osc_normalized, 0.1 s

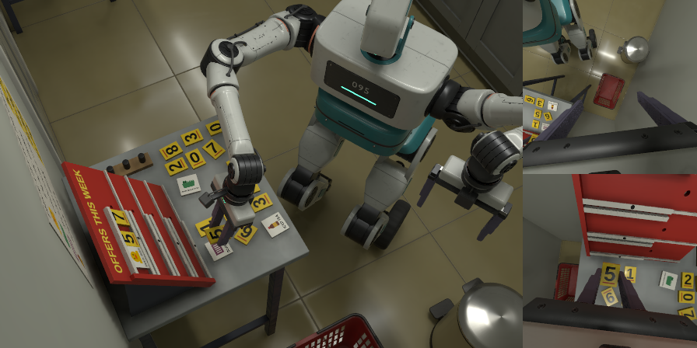R 614 -104 110, 25 -14 -96, -51 -86 -1, 39. L 376 338 311, 0 0 -100, 0 100 0, 128. Camera 1073 293 1464, -42 -26 -87, -56 83 2

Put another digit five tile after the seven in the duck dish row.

[0.046, -0.116, 0.080, -0.051, -0.078, 0.002, 0.55, 0.000, 0.000, 0.000, 0.000, 0.000, 0.000, -1.00]
